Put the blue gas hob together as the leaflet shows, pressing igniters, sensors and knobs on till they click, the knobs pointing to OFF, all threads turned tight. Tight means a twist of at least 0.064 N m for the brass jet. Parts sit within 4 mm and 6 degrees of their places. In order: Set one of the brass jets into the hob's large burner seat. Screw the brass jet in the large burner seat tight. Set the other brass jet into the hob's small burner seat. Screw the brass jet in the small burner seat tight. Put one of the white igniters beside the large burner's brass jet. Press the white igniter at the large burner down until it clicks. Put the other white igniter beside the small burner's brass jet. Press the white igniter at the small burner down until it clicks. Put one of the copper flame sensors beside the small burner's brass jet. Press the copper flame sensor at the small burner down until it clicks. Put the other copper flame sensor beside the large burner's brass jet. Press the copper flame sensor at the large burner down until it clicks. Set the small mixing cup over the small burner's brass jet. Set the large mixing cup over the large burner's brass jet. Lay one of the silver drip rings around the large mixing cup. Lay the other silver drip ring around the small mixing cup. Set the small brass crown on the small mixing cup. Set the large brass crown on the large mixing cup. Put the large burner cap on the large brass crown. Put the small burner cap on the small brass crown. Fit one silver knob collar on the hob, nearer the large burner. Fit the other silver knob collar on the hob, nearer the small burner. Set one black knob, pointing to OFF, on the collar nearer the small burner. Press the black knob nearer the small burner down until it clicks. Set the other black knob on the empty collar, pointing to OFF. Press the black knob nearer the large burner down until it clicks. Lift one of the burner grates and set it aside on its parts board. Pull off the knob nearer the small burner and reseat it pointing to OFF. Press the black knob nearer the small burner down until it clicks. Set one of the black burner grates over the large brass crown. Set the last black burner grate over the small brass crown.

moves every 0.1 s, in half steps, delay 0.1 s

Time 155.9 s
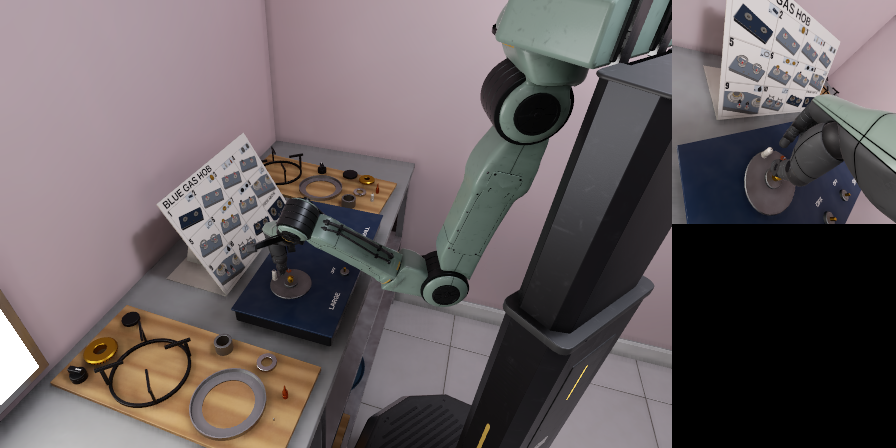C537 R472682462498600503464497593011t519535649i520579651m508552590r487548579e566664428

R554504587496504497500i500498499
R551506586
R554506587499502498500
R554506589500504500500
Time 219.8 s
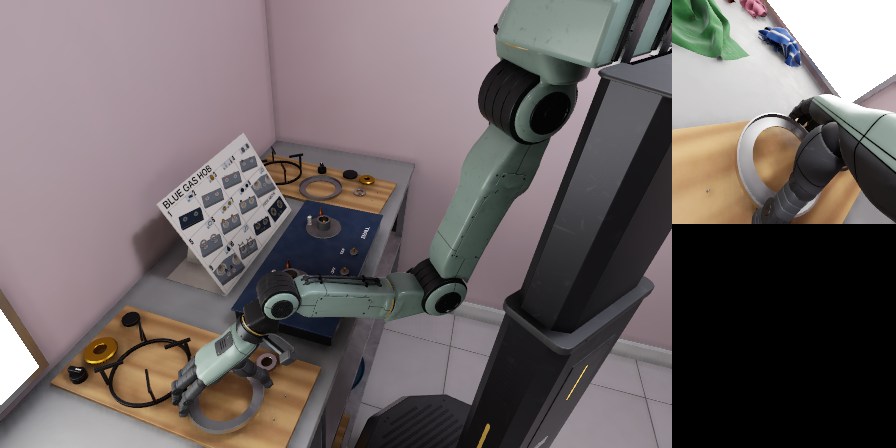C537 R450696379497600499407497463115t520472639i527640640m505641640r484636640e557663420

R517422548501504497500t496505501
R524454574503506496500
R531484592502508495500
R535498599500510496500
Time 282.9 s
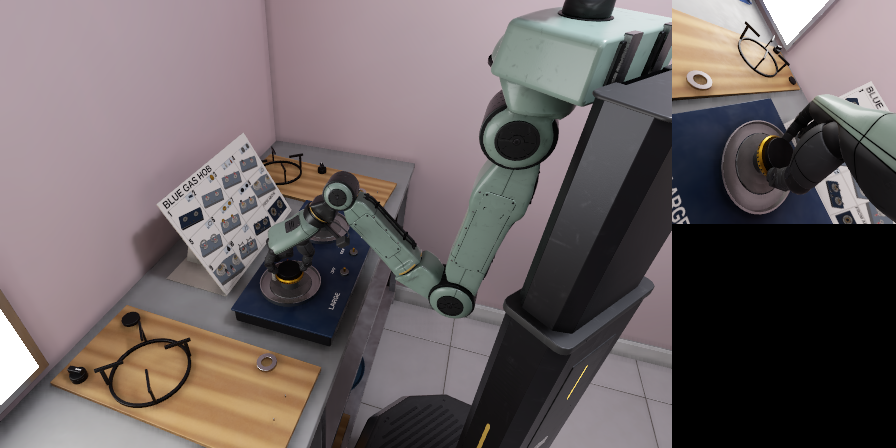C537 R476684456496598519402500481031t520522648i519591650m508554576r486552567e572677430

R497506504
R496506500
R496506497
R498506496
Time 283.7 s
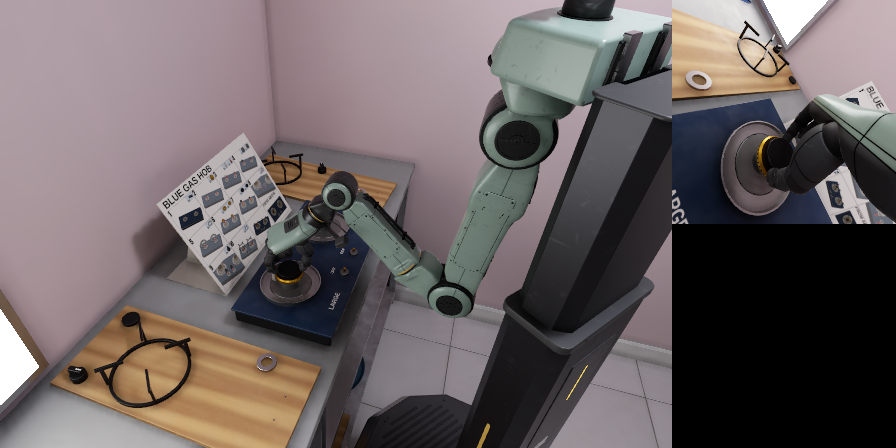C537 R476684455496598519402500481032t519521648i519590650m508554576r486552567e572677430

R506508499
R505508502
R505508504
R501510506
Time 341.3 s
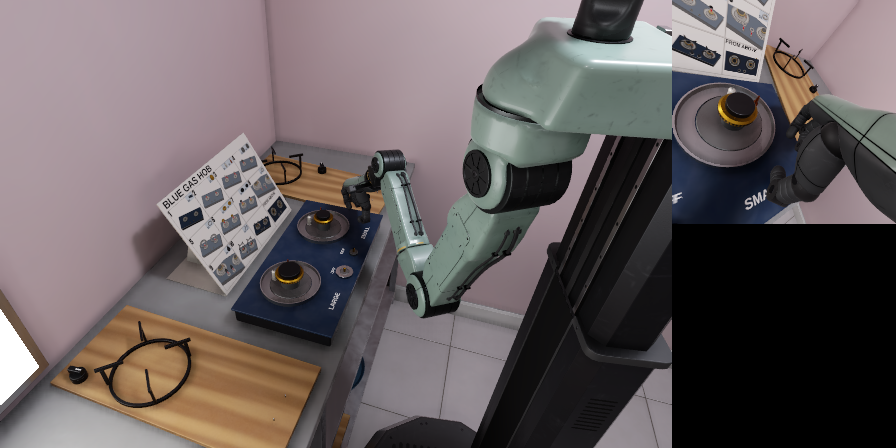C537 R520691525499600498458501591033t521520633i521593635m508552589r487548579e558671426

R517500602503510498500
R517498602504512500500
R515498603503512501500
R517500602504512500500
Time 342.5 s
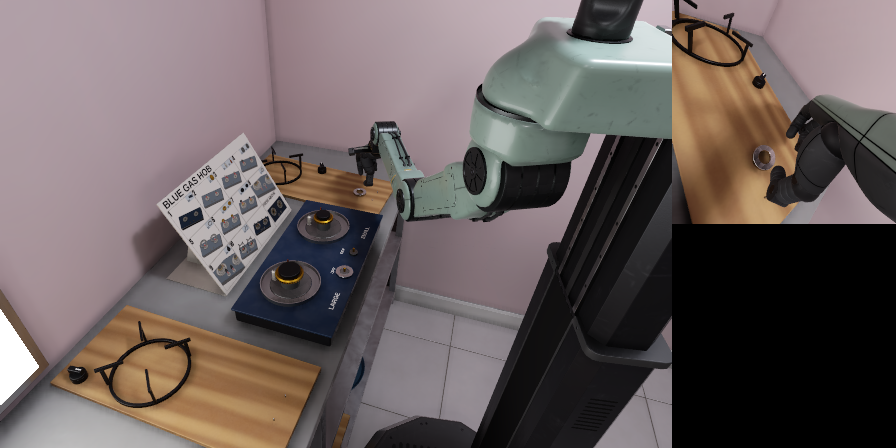C537 R529699583500600500479500598033t521520633i521593635m508552589r487548579e555640469

R499504498
hold
hold
R495516499
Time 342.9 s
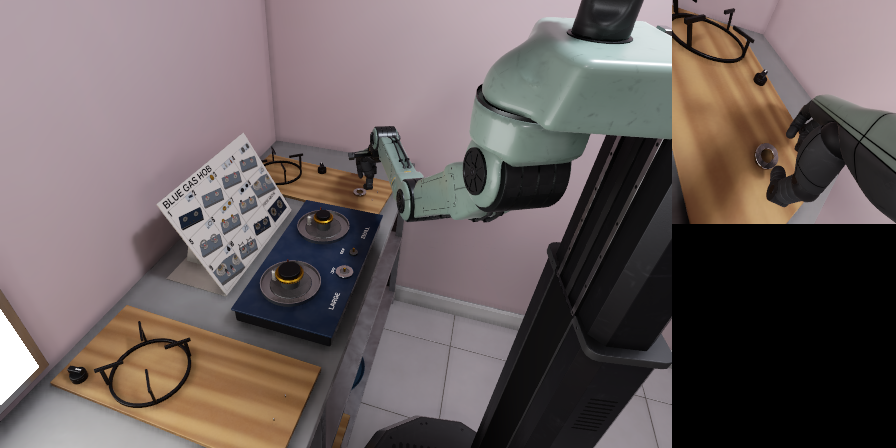C537 R529700582500600501479499598033t521520633i521593635m508552589r487548579e555641468

R490532499
R487538498
R489534497
R491532496
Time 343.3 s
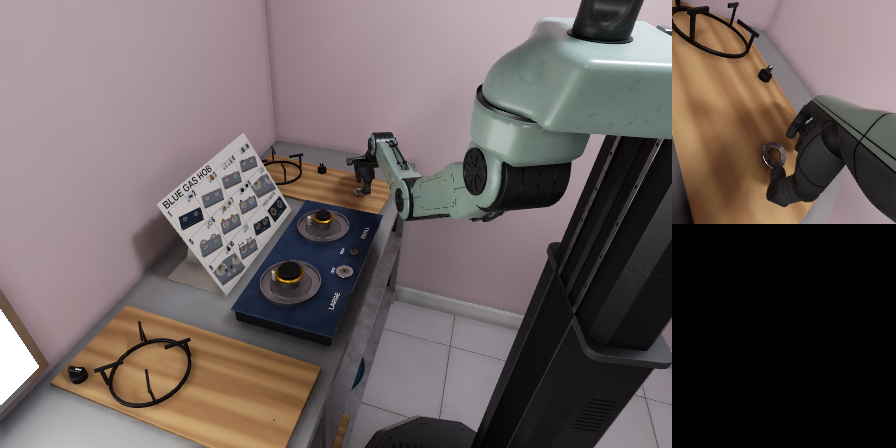C537 R527707582500600501479499598033t521520633i521593635m508552589r487548579e553640469

R495524499
R497512499
hold
hold
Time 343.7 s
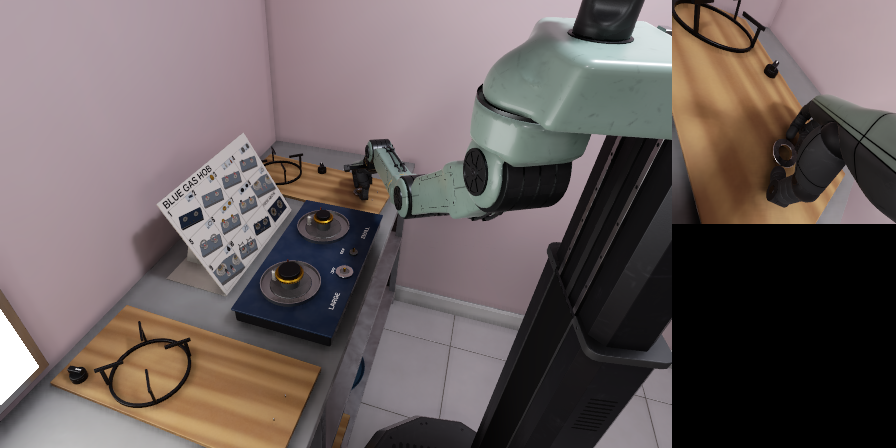C537 R526710582500600501479499598033t520520633i521593634m508552589r487548579e553639469

R500504500
R500502500
Rt501502497i500498497
Rt502505496i501495496
hold
Ri501496498
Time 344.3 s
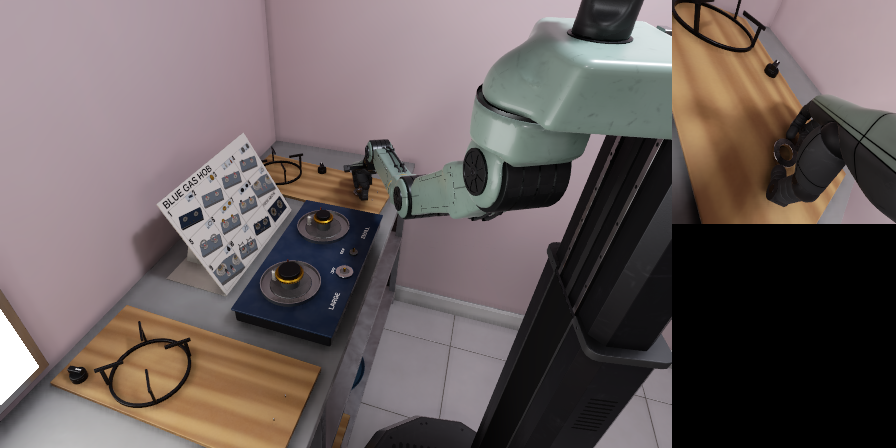C537 R526711582500600501479499598028t522523630i522589631m508552589r487548579e553639469

Rt500502499i500496499
Ri501495500
Rt500502500i501495500
Rt500505500i500495500
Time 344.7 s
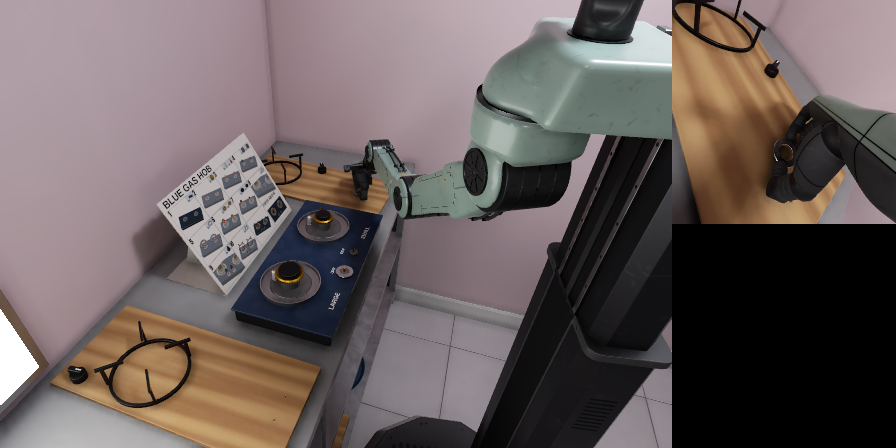C537 R526710582500600501479499598024t522526629i522585630m508552589r487548579e553639469

Rt500502500i500499500
Rt500504499i500497499m500500498r500501498
Rt501506498i501494497m500500496r500500496
hold
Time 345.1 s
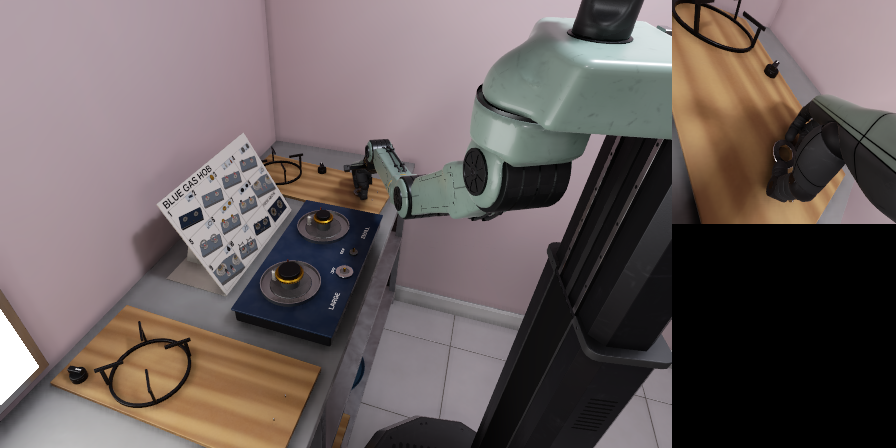C537 R526710582500600501479499598023t522526629i522584631m508552589r487548579e553639469

Rt500507498i501492497m500500496r500500497
Rm500500496r500500497
Rr500500497
Rm500500496r500500497
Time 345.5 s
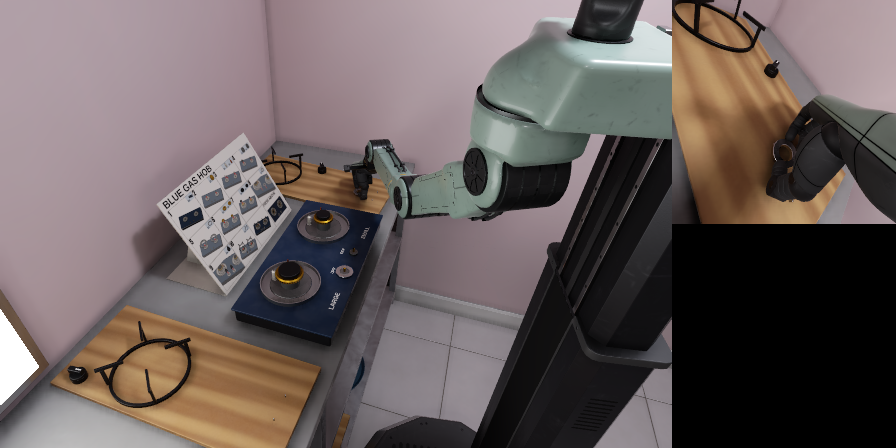C537 R526710582500600501479499598023t523527629i522584631m508552583r487549574e553639469

Rm501500496r500501497
R500496500
R500476500m500500497r500501497
R502450499
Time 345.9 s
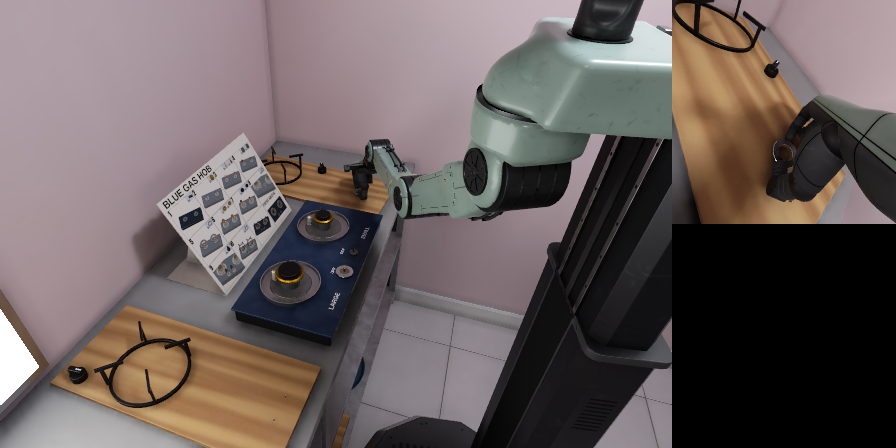C537 R526710582500600501479499598023t522527629i522584631m509552579r487549571e553640469

R500426493m500501498r500501498
R499416482
R495434461500496500500m500501499r500502499
R493464439497490499500
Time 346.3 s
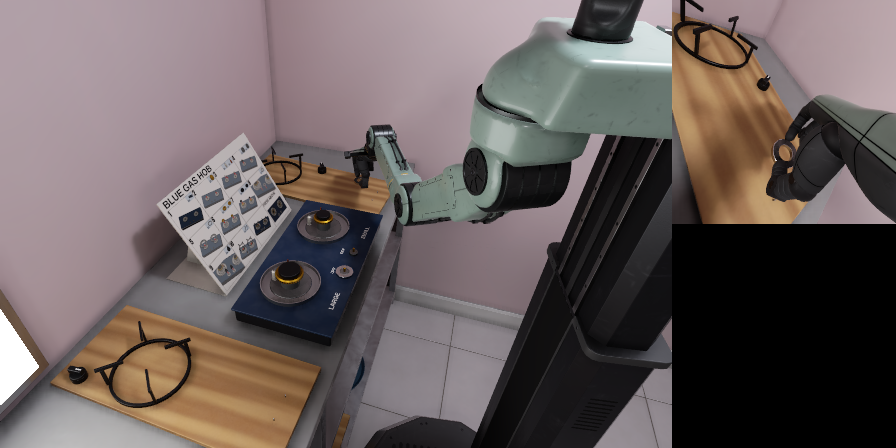C537 R526693579500600502479498598023t522527629i522584631m508553576r487550568e554645464

R491484424497488499500
R490492410497488499500
R489500400497486499500
R488502398497486499500
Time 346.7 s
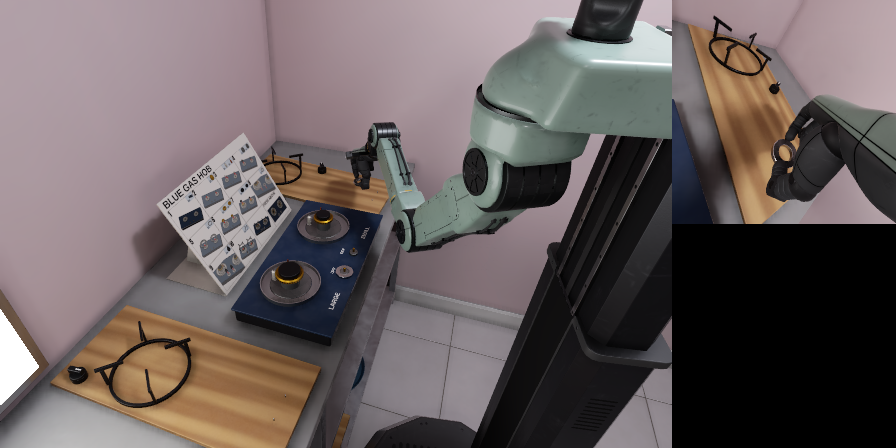C537 R525690564500600502472498596023t522527629i522584631m508554576r487552568e555655454

R489502397496486500500
R489502397496484500500
R489502397497484499500
R489502397498484501500
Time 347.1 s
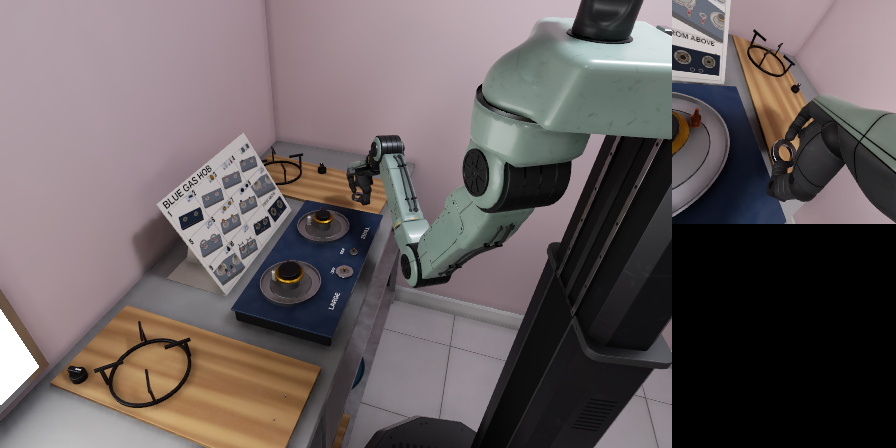C537 R522690538500600501460499592023t522527629i522584631m508554576r487552568e557668433

R489502397498484501500
R488502398497482499500
R488502398497482499500
R489502397498482501500
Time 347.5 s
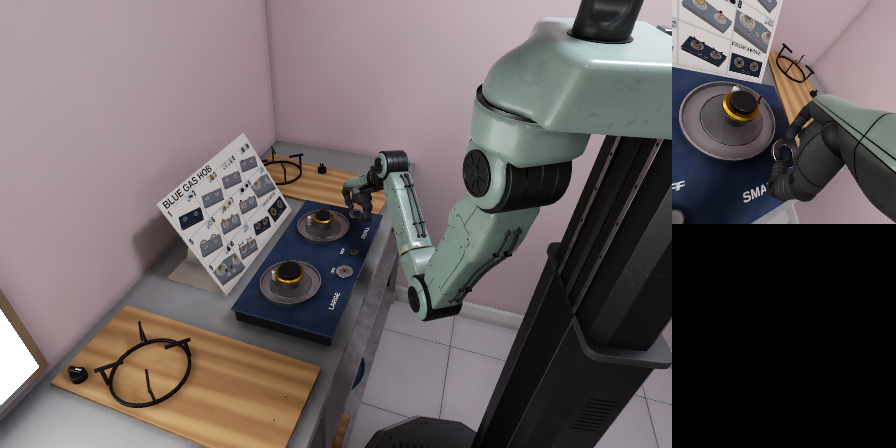C537 R520690518500600502450499587023t522527629i522584631m508554576r487552568e560673420

R490502398498480501500
R490502401498480501500
R490502413498482501500
R492502437498486501500
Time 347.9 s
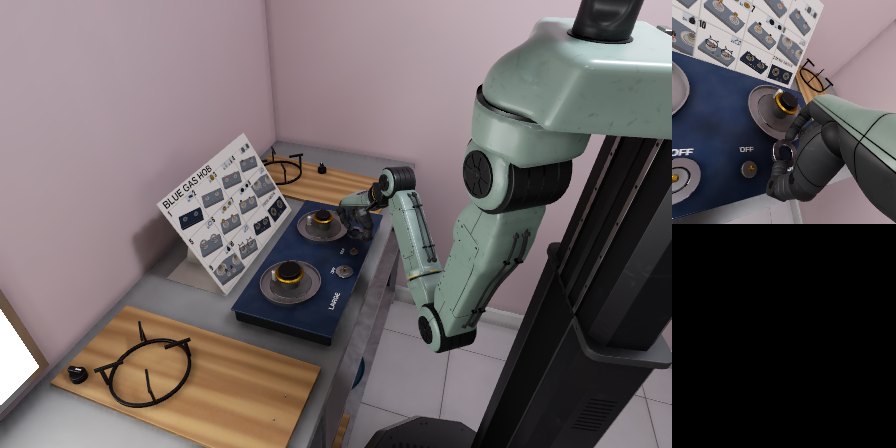C537 R518690493499600502437498578023t522527629i522584631m508554576r487552568e565677400

R495502461498492501500
R498502485497496499500
hold
hold
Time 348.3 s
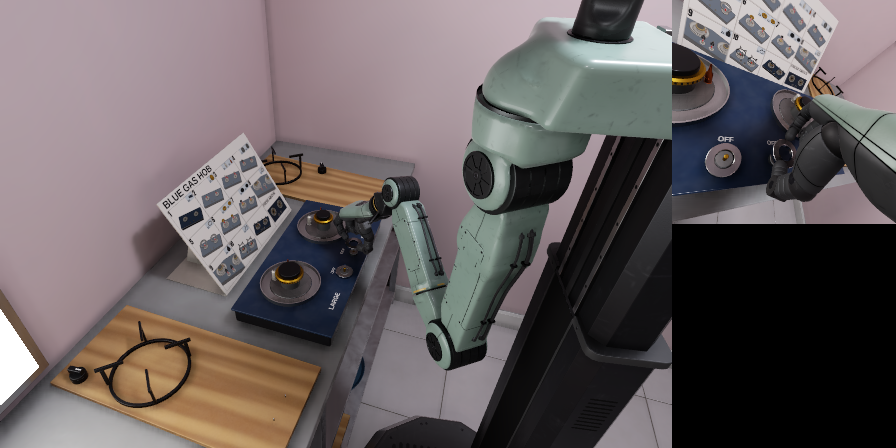C537 R517690486499600502433498574023t522527629i522584631m508554576r487552568e566677397

R500500500
R500506500498500501500
R502520499499500503500
R502530499499500503500
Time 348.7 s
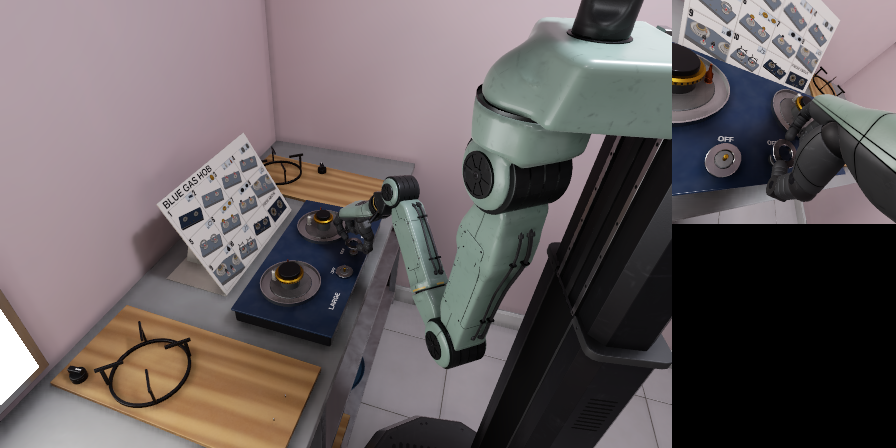C537 R517691486499600501433499574023t522527629i522584631m508554576r487552568e566677396

R500528500
R500522500
R500518500
R500514500
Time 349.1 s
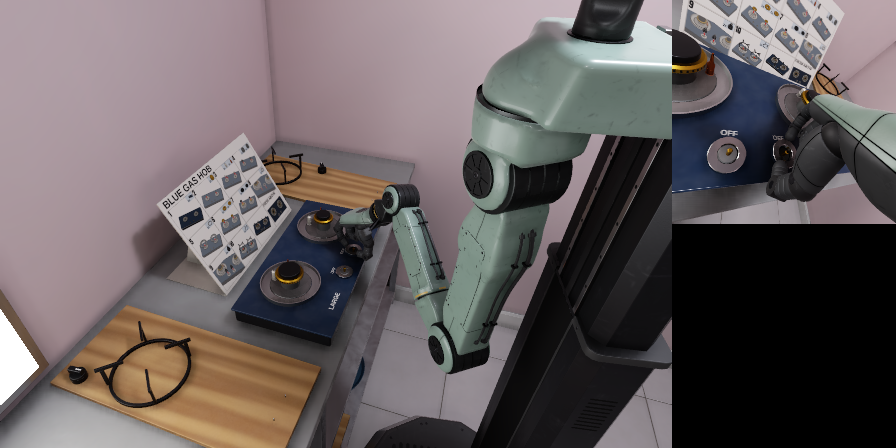C537 R517697486498600500433499574023t522527629i522584631m508554576r487552568e567677393

hold
hold
hold
Rt500504499i501496499
Rt500501500i500499500
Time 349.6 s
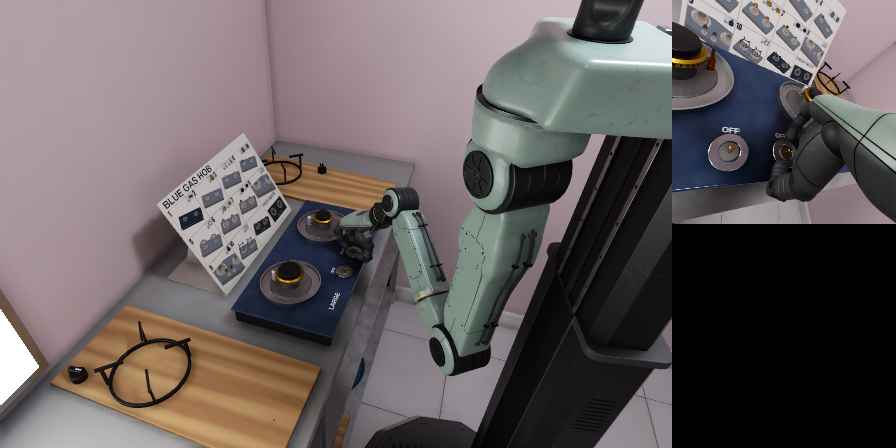C537 R517698486498600500433498574023t522527629i522584631m508554576r487552568e567677393

Rt500499500i500501500
hold
Rt500498500i500502500
R500496500t500498500
R500478500t500497500i500503500m500499503r500499502
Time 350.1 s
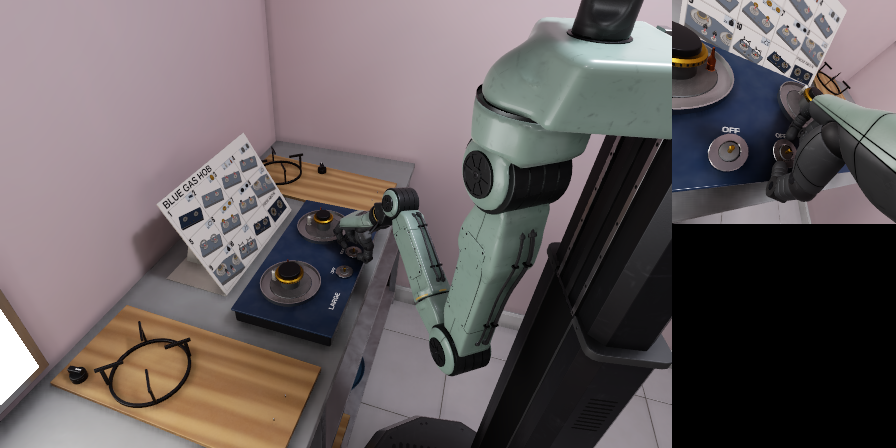C537 R517698486498600500433498574026t522525629i522586631m508554576r487552568e567677393

R500458500t500499500m500499507r500498506
R500454500m500498509r500499506
R500464500m500499508r500499507
R500478500m500500506r500499506
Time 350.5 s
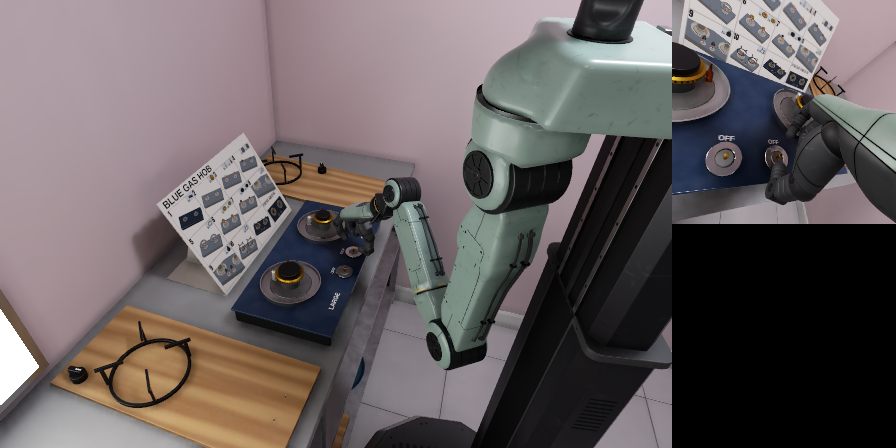C537 R517690486498600501433498574027t522524629i522588631m508552584r487550573e566677396

Rm500501504r500498505
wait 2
Rt500500501i499501502
Rt500495509i498509511
Rt501482518i497522518
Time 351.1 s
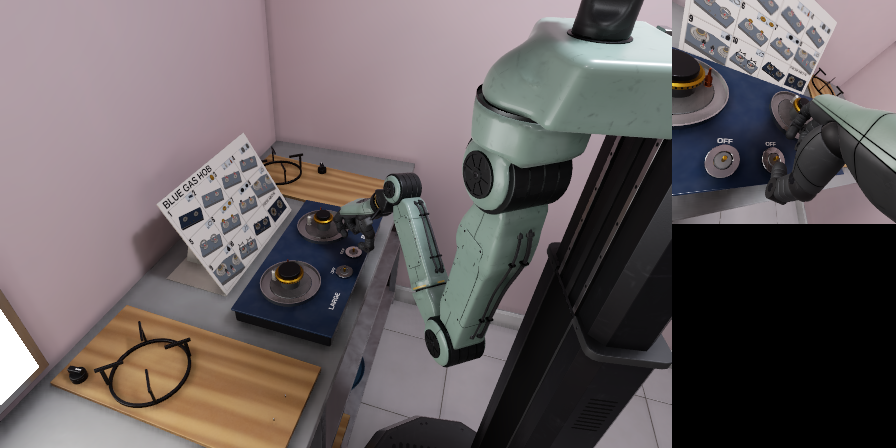C537 R517689486498600500433498574028t522524630i522589632m508552589r487548579e565677398

Rt500470517i498529515
Rt500470509i500522507r500500501
Rt497482501i501513499
Rt497492499
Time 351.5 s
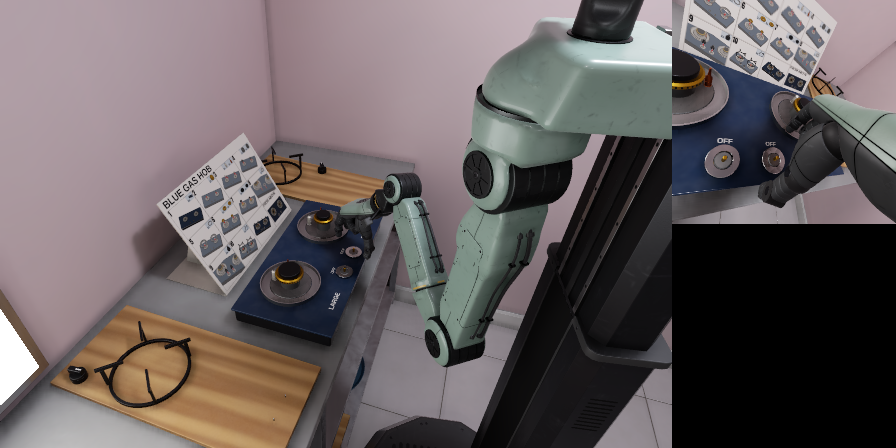C537 R517689486498600500433498574072t523495649i519620650m508552589r487548579e565677398

hold
hold
R492484495500498500500t500506501i500499500
R482470490500494500500t500509501i500496500
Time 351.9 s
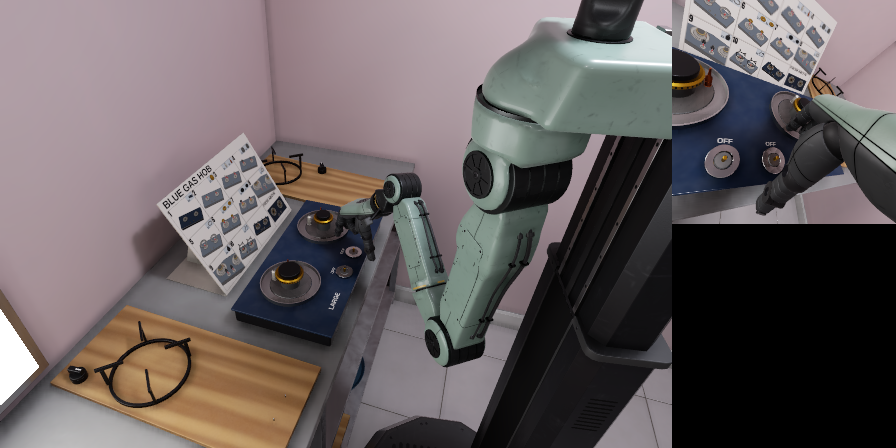C537 R517687486498600500433498574078t520489648i520619650m508552589r487548580e565677398

R464474479503482498500t500512501i500494500
R448484468505470497500t499511500i499494499
R440488462505466497500t499511500
R436488459505466497500t500511500
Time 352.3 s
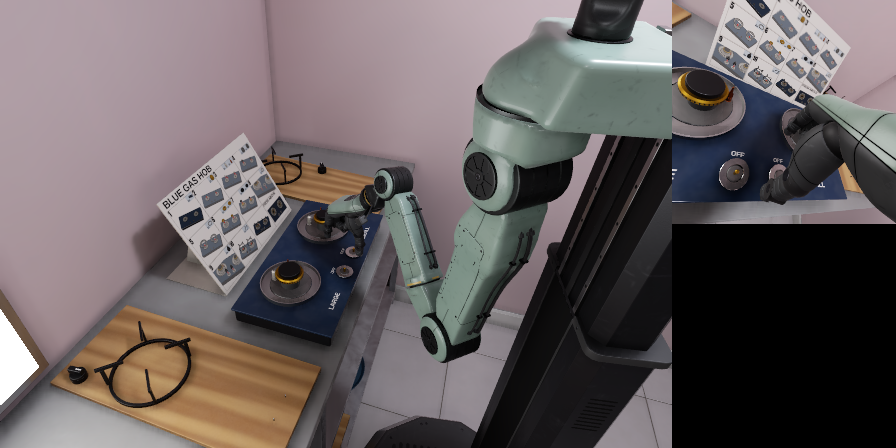C537 R508683481500600503422498562060t519502649i519609652m508552589r487548580e564677400

R433488458503466498500t500511500i500498499
R434488460503466498500t500510500i500494500
R436490459505466497500t500510500i500491500
R435488457505464497500t500509500i500490500
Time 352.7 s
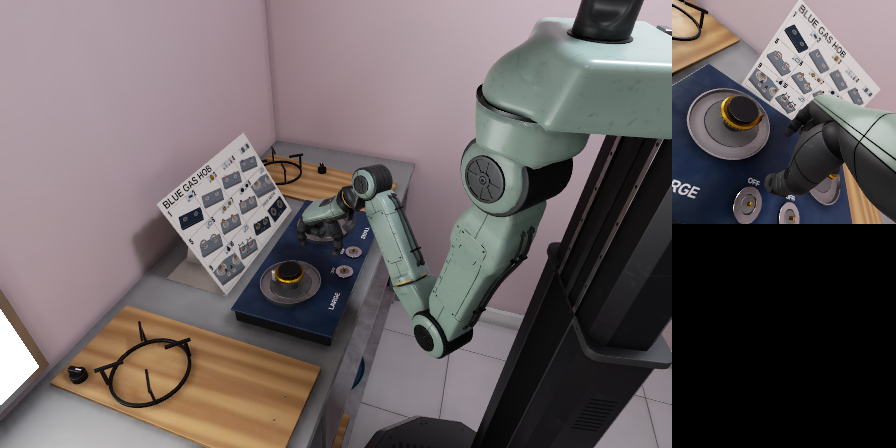C537 R492680470502600508407499536043t519516649i519603650m508552589r487548580e559676404

R433486458503464498500t500507500i500491500
R433488458503466498500t500501500i500490500
R432488457504466500500t500502500i500495500
R428488454505466501500i500495500
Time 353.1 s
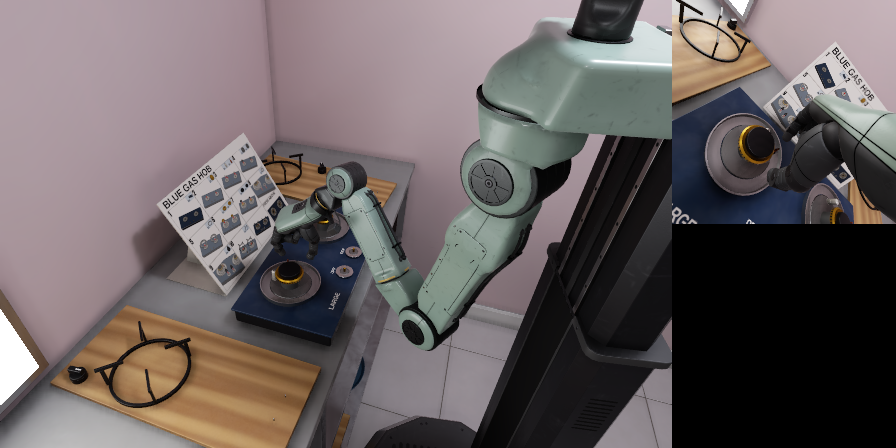C537 R476677461501599513400500510032t519521649i519592650m508552589r487548580e552675408

R428488454507466503500t501511498i501488498m500500499r500500498
R428486454507466503500t501500500i500497500m500500501r500501500
R427486453505466501500t500499500m500500501r500501500
R428486454507466503500r500500501
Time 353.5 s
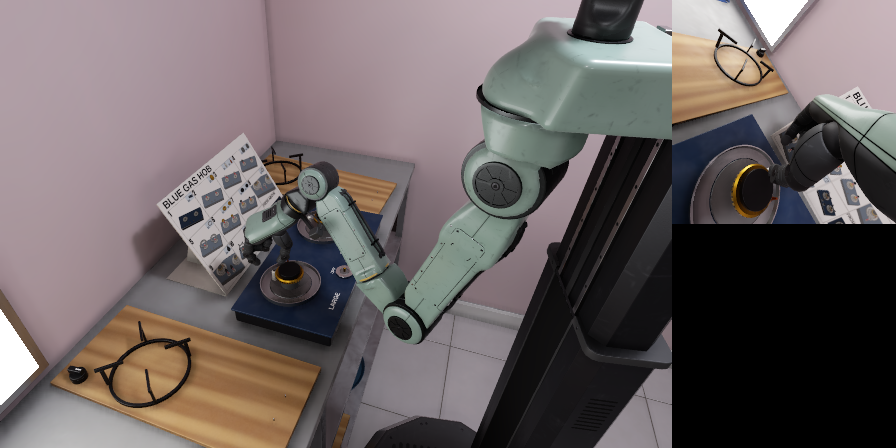C537 R460674451497598518401500483026t520525649i520587650m508552589r487549580e543672410

R428486454507466503500
R428486454507466503500
R425486452505464504500
R421486450505464504500
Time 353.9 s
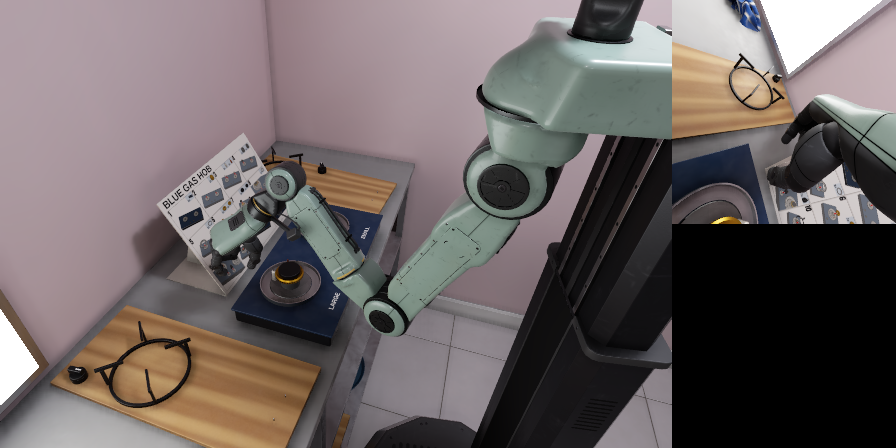C537 R445672442491597521408500461028t519524649i519588650m508552590r487548580e535670412

R418484449506466506500
R417484447507466508500
R417484447505466509500
R415484448504466507500
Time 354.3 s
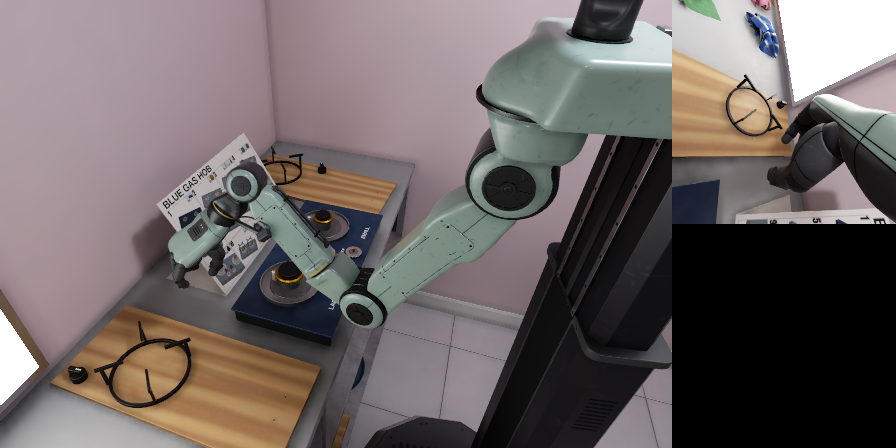C537 R426668430481596523422500437028t519524649i519589650m508552590r487548580e522664412

R415484448506468506500
R414484446505468509500
R415484448503468510500
R416484450503468510500
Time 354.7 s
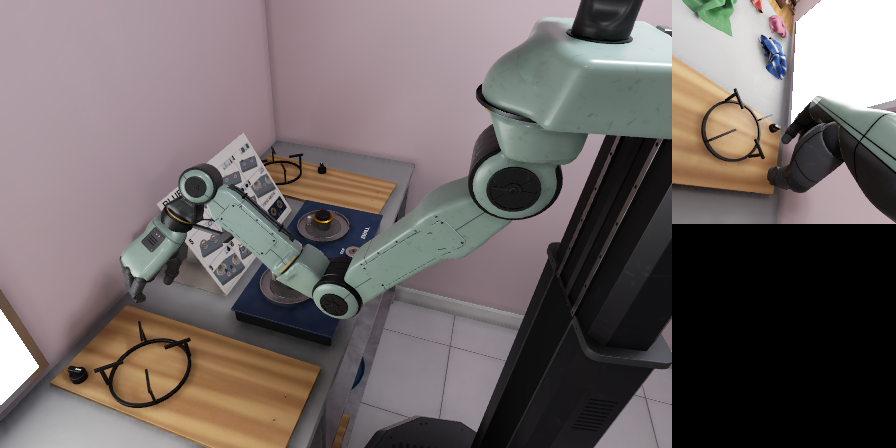C537 R407665418472594521441500419028t519524649i519589650m508552590r487548580e508656411

R416484450503470510500
R416484450501472509500
R416484450501472509500
R417484452502472511500
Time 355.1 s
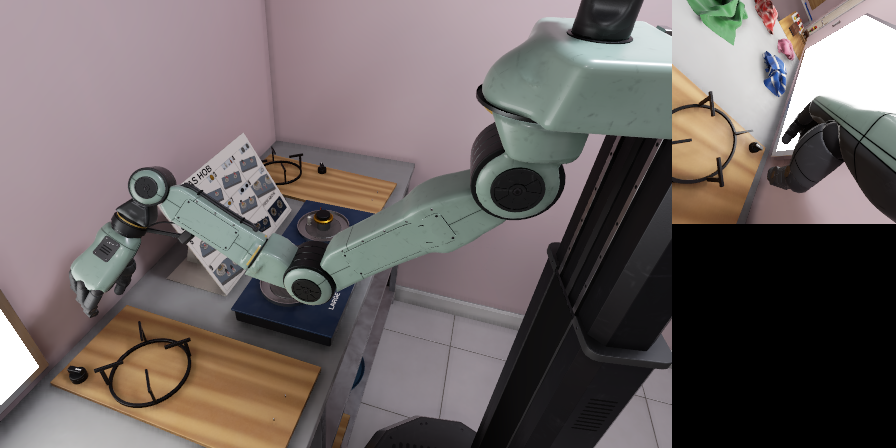C537 R385661404461591514464499407028t519524649i519589650m508552590r487548580e491640409

R426486458502474511500
R435488462501476509500
R451500473500482507500
R471516487
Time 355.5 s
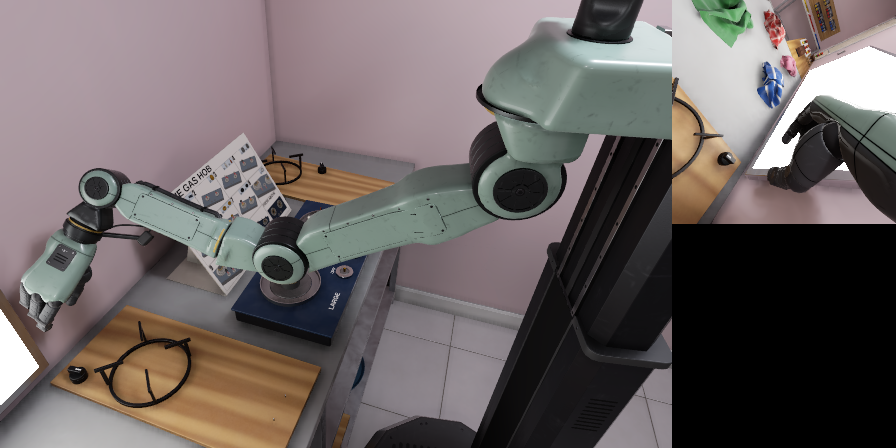C537 R370659395455589507482499402028t519524649i519589650m508552590r487548580e480625407

R488520496499498503500
R497510499
hold
hold
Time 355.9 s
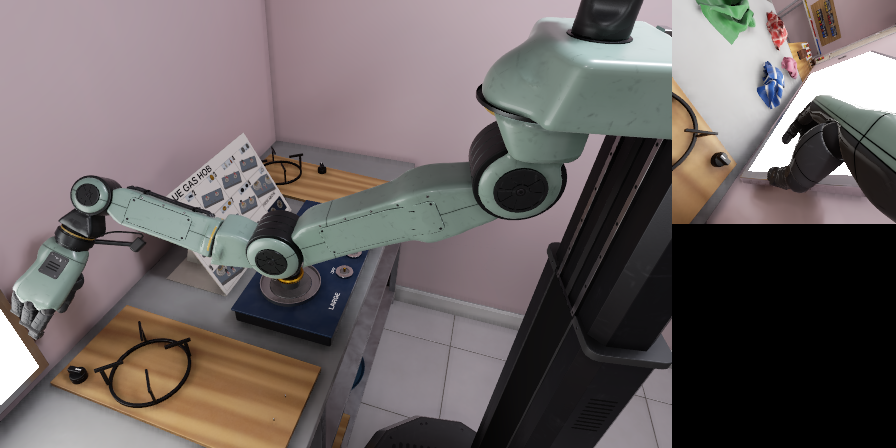C537 R369661394453588507483498402028t519524649i519589650m508552590r487548580e479624407

hold
hold
R500504500
R500514500e500516500
R500528500e500530500
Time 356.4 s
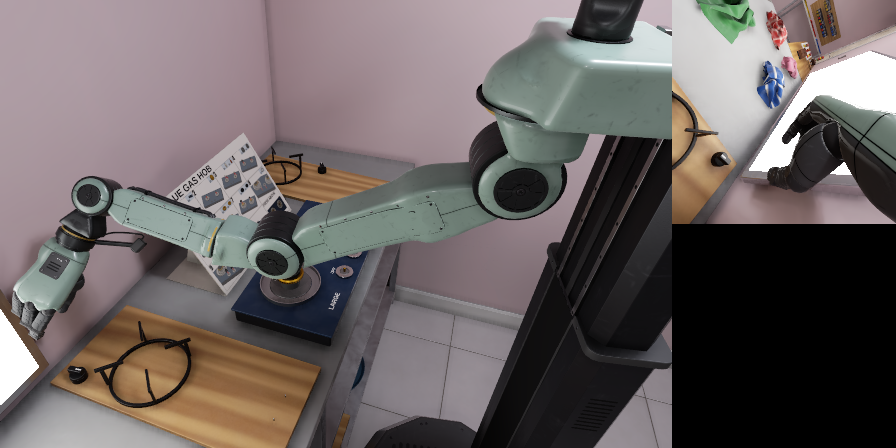C537 R369663394453588507482498402028t519524649i519589650m508552590r487548580e480626407

R500540500e500540500
R498548501e502544499
R500554500e502546499
R500546500e502544499
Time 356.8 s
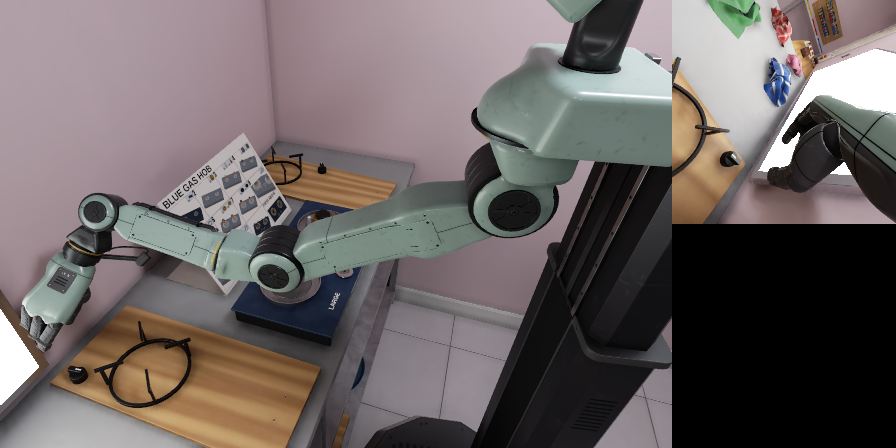C537 R369674394453588507482498402028t519524649i519589650m508552590r487548580e480635407

R500542500e502544499
R500540500e500544500
R500542500e500544500
R500544500e500544500
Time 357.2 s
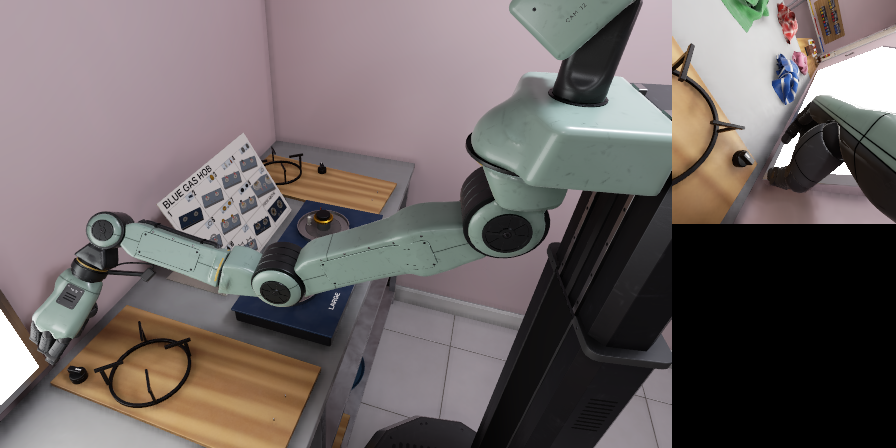C537 R369682394453588507482498402028t519524649i519589650m508552590r487548580e480643407

R500544500e502544499
R500540500e500542500
R500538500e500542500
R500530500e500540500
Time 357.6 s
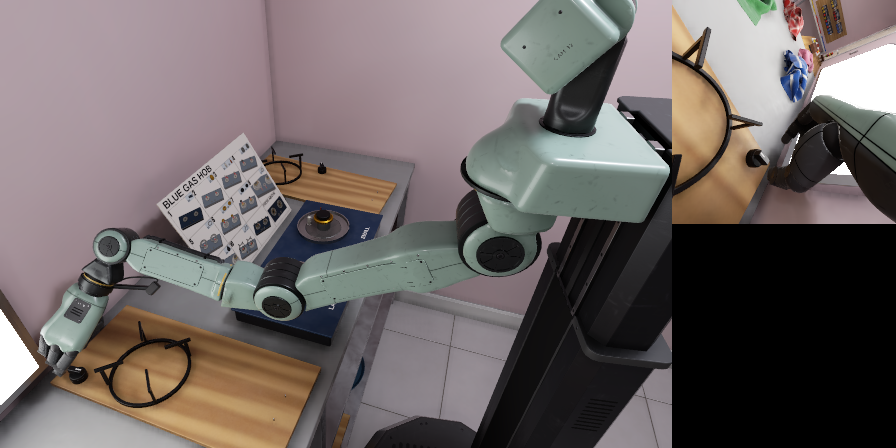C537 R369692394453588507482498402028t519524649i519589650m508552590r487548580e480653407

R500518500e501526502
hold
hold
hold
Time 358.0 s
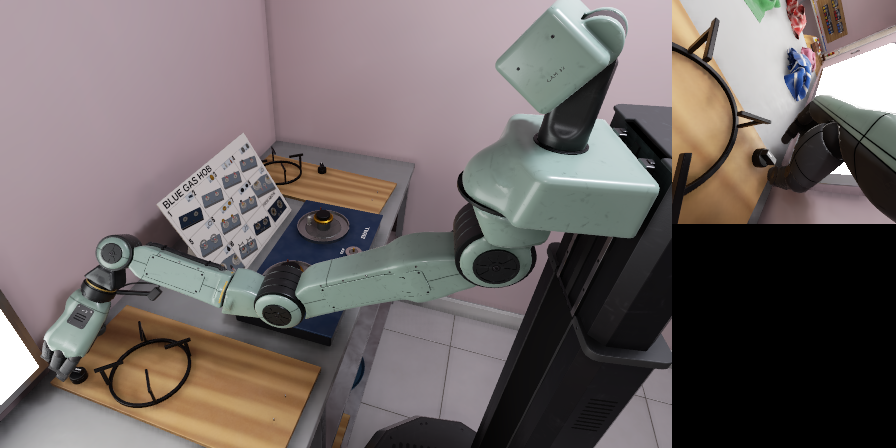C537 R369695394453588507482498402028t519524649i519589650m508552590r487548580e479658407

hold
R502506499500508500500
R501510497500518500500
R500514496500522500500
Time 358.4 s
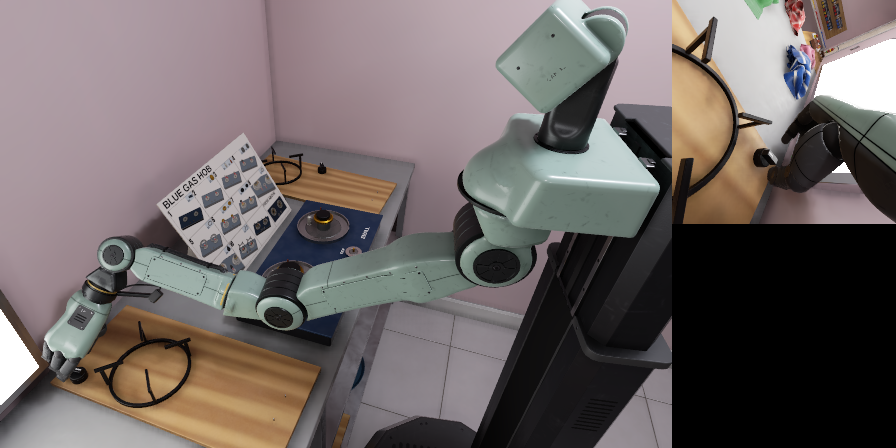C537 R369696394454588510476498403028t519524649i519589650m508552590r487548580e481661406

R499520498500522500500
R496528500500514500500
R492536502500506500500
R490536503
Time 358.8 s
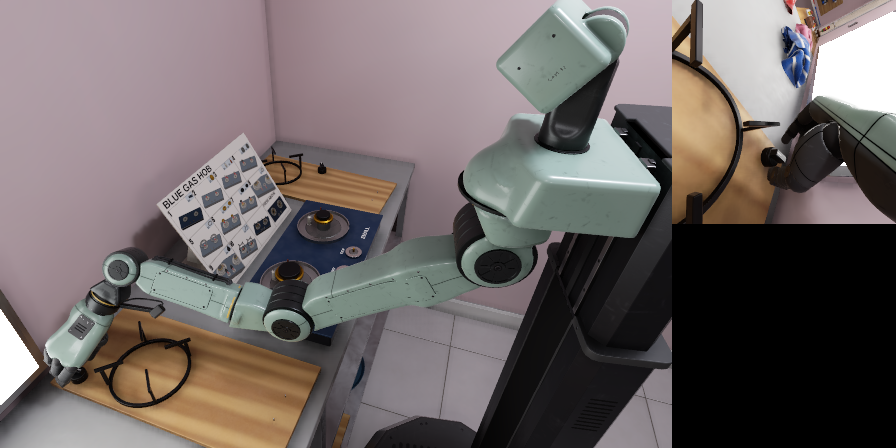C537 R368702394456588515465498406028t519524649i519589650m508552590r487548580e483665404

R492532502
R496518500
hold
Rt500505500i500495499
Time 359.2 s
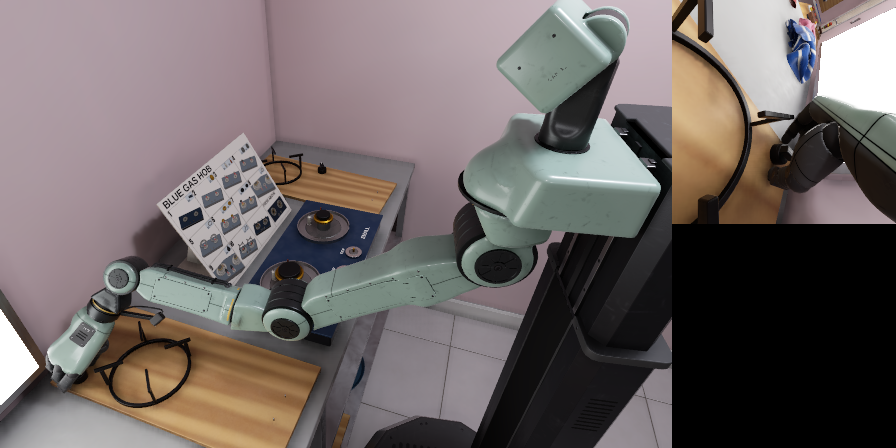C537 R367706395456588515465498406028t519523649i519589650m508552590r487548580e483664404

Rt501506500i501493499
hold
Rt501506500i500496500
Ri500497501
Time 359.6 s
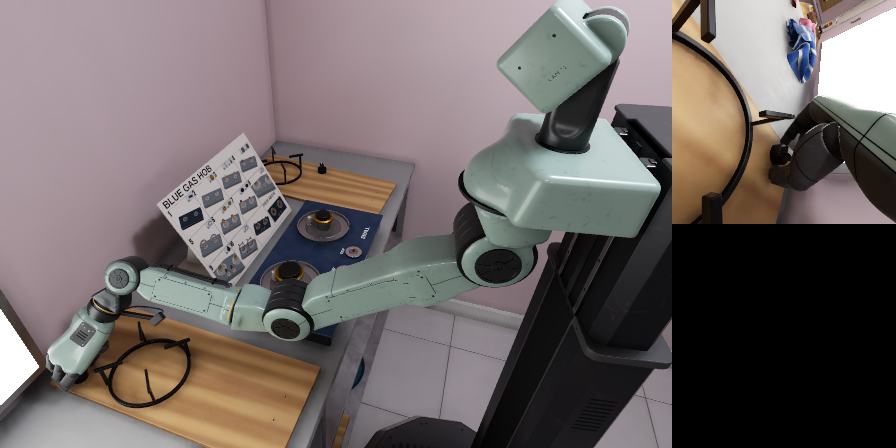C537 R367706395455588515465498406022t518526649i520582650m508552590r487548580e483665404

Rt501506500i500497501
Rt501506500i500495500
Rt501507500i501493500
Rt501507500i501493500
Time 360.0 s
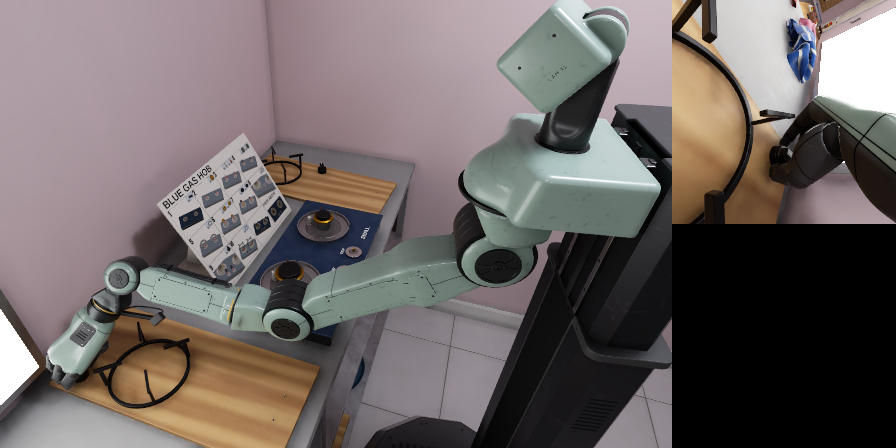C537 R367706395455588515465498406018t518529649i520579651m508552590r487548580e483665404

Rt502508498i501494498m500500499r500500499
Rt502513496i502489496m500500496r500500496
Rt503518495i503484495
Ri502485496m500500496r500500496
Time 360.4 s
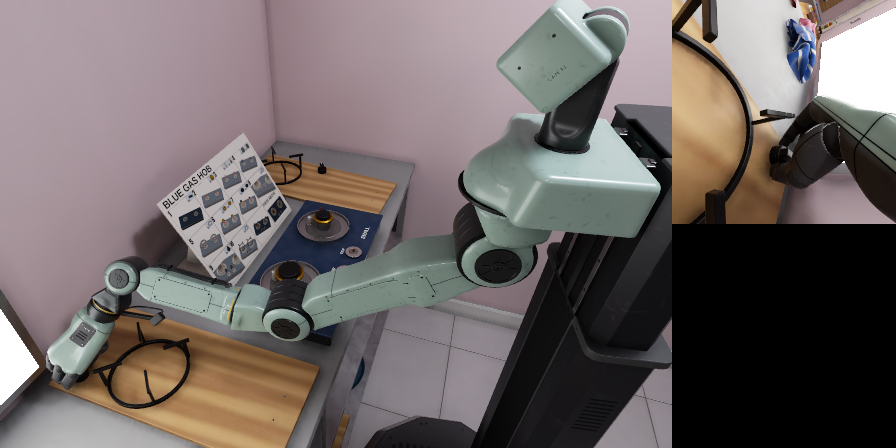C537 R367706395455588515465498406015t518531649i521577650m508553587r487549577e483665404

Rm500500496r500500497
Rm500500496r500500497
Rm500500496r500500497
Rm500500496r500501497
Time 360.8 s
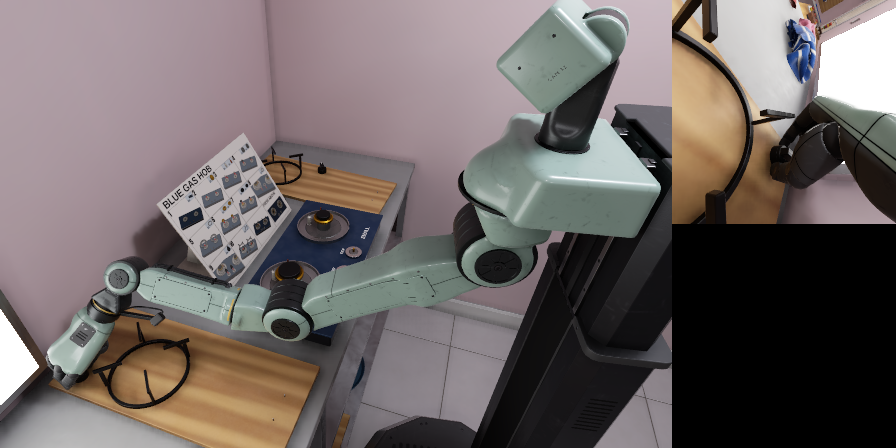C537 R367706395455588515465498406015t518531648i521577650m508553582r487549573e483665404

R500500500
R500494500m500500496r500501497e500492500
R500484500t502514497i502487496r500501497e500484500
R500474500t501509499i501491498m500501497e500474500
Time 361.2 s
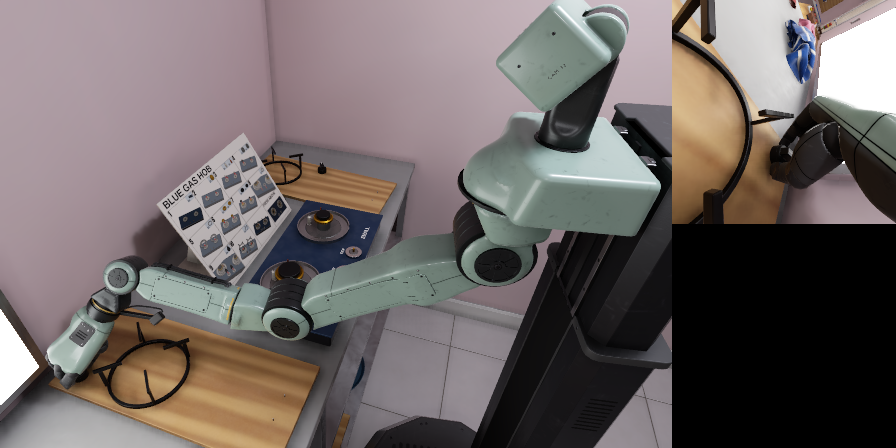C537 R367705395456588515465498406015t519531649i521577650m508553578r487550570e483664404

R502466499t501507499i501493498r500501498e500466500
R500458500r500501499e500460500
R500452500e500460500
R500454500m500500501e500460500
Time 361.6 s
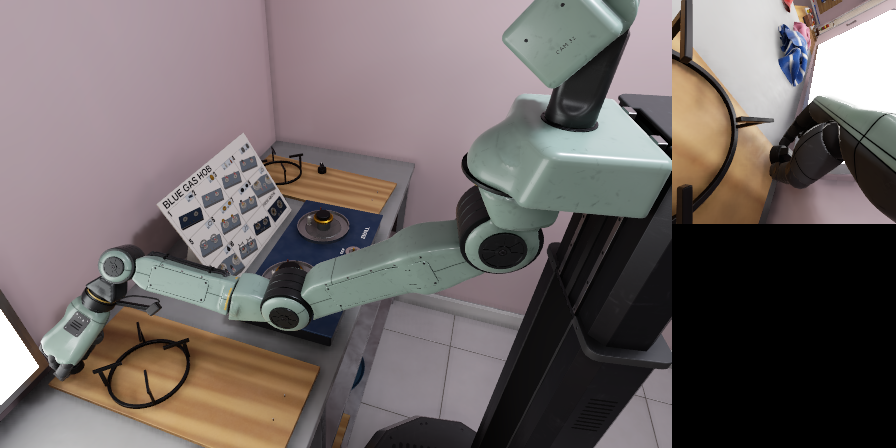C537 R367697395455588515465498406016t519530649i521578650m508554576r487551568e483657404

R500458500e500460500
R500460500e500460500
R500460500e500462500
R500462500e500464500
